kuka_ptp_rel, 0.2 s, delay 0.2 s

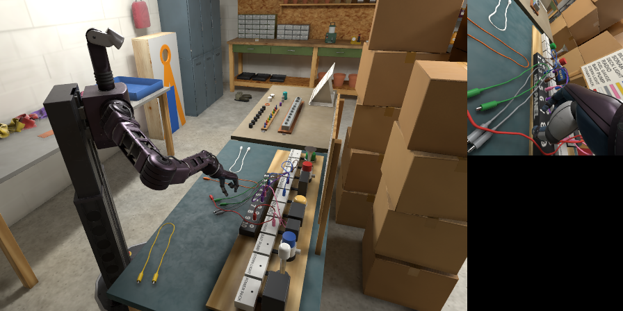R joints 52 73 -82 120 23 -54 52, 446 -290 115, 8 -25 -96, 97 23 2, 18, tips 13 18 104, 13 60 106, 5 36 63, -8 34 55, -18 33 50. Torso joints 743. Base. Camera 136 -1191 838, 29 82 -50, 94 -35 -2

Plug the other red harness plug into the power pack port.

PTP_REL {A1 -1.27, A2 0.96, A3 0.52, A4 -0.79, A5 4.55, A6 5.94, A7 2.18}
